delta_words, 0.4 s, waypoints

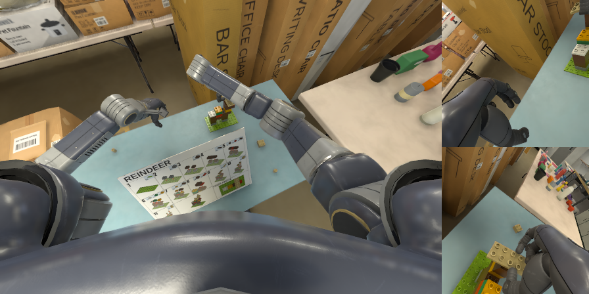R 33 574 490, 0 100 0, 93 0 36, 16, tips 18 25 107, 18 67 108, 6 45 63, -10 43 56, -22 42 50. L -250 564 380, 1 100 0, -7 0 -100, 44, tips 15 -17 124, 23 -76 126, 6 -76 125, -10 -41 66, -22 -39 60. Base. Head 0 66. Camera 1508, 0 91 40, 100 0 0

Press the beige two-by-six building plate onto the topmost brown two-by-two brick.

R right 3 down 4 near 2 ccw 1 tipleft 2 close 15t500505498i501494497m500500500r500500500l500500500 L right 0 tipaway 0 open 1t500501500i500500500m500500500r500500500l500500500 B500500500
